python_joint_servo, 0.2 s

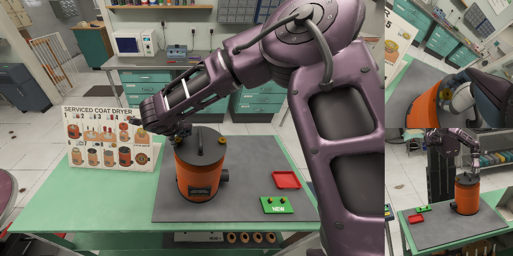R joints 127 3 -128 105 86 -68 124, 493 12 281, 0 0 -100, 89 -46 0, 20, tips 13 23 104, 19 56 105, 5 55 105, -8 34 53, -17 33 48. Torso joints 744. Base. Camera 134 -8 653, 75 -6 -66, -8 -100 0
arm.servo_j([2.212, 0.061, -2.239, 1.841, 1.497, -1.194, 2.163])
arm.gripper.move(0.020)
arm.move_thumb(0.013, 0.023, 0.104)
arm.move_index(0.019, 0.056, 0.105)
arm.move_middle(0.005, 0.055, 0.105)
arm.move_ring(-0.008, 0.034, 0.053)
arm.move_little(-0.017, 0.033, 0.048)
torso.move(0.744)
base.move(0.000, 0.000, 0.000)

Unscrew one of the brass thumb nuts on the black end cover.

arm.servo_j([2.155, 0.282, -2.173, 1.981, 1.222, -0.999, 1.760])
arm.gripper.move(0.004)
arm.move_thumb(0.015, 0.045, 0.096)
arm.move_index(0.019, 0.043, 0.101)
arm.move_middle(0.005, 0.045, 0.101)
arm.move_ring(-0.008, 0.034, 0.051)
arm.move_little(-0.018, 0.033, 0.047)
